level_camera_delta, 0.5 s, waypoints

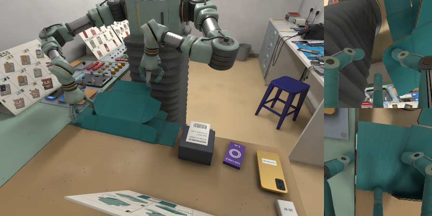R -422 539 670, 4 100 -3, 78 -5 -62, 88, tips 0 -52 147, 45 26 147, -45 26 147. L -77 409 751, -13 98 15, -14 13 -98, 54, tips 0 35 147, 30 -18 147, -30 -17 147. Base. Camera 555, -3 61 79, 100 4 0

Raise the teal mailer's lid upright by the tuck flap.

R501515502503499501504t500499500i497503501m498508501 L485456456500500500499t500499500i500500500m500500500 B500500500
